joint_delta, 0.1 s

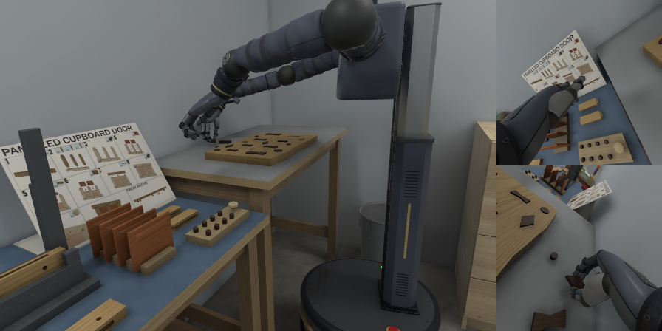R joints 73 21 -84 44 114 -53 -61, 686 -112 876, 2 5 -100, 36 93 5, 20, tips 15 28 124, 23 63 125, 6 63 125, -10 40 59, -21 40 53. L joints 52 88 -63 122 58 -52 44, 467 385 972, 0 0 -100, -100 0 0, 0, tips 64 -96 80, 23 -81 105, 5 -84 111, -13 -78 106, -32 -69 91. Torso joints 726. Base. Camera 92 1173 1133, 30 -91 -27, -95 -30 -5

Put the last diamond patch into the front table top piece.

R520561483612517469485485t501511497i500496498m500496498r500501499l500500499 L500500500501499500501500t499500500i500500500m500500500r500500500l500499501 B500500500
